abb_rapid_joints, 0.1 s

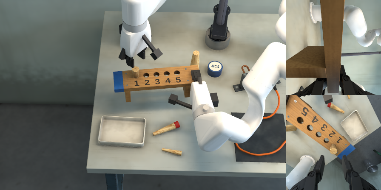R joints -50 -50 46 138 34 83 -78, 372 -263 260, 0 0 -100, 84 -54 0, 44. L joints 21 55 12 80 49 115 -50, 337 -58 151, -96 -29 0, 0 -1 100, 18. Camera 1402 -33 1436, -59 -12 -80, -19 98 -1
T_ROB_R: MoveAbsJ [-50.4,-50.0,46.3,137.8,33.8,83.2,-78.2], vmax, fine, tool0;
T_ROB_R: g_MoveTo 43.9;
T_ROB_L: MoveAbsJ [20.6,55.2,11.9,80.0,49.3,115.2,-49.7], vmax, fine, tool0;
T_ROB_L: g_MoveTo 17.5;

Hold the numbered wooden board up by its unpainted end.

T_ROB_R: MoveAbsJ [-50.4,-50.0,46.3,137.7,33.8,83.2,-78.2], vmax, fine, tool0;
T_ROB_L: MoveAbsJ [20.3,55.4,12.2,79.9,49.3,115.3,-51.0], vmax, fine, tool0;
T_ROB_L: g_MoveTo 0.1;
